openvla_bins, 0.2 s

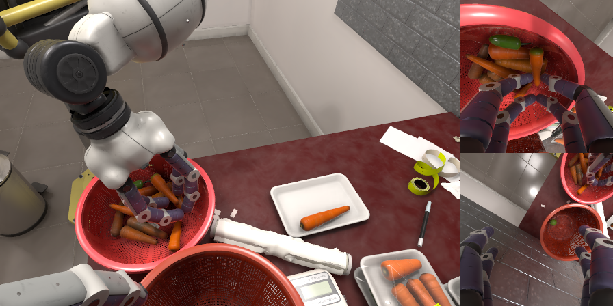R -154 222 206, -3 65 76, 66 -56 50, 202, tips 30 -117 235, 29 116 235, -29 116 235, -29 -116 235. L -123 108 618, 32 66 68, 75 -62 25, 16, tips 29 21 234, 29 -21 234, -29 -12 235, -29 11 235. Camera 1353, 3 -65 -76

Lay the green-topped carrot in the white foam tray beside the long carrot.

128 128 128 128 128 128 255 128 128 128 128 128 128 128 128 128 128 128 128 128 128 128 128 128 128 2 128 121 126 128 139 125 128 135 124 128 121 124
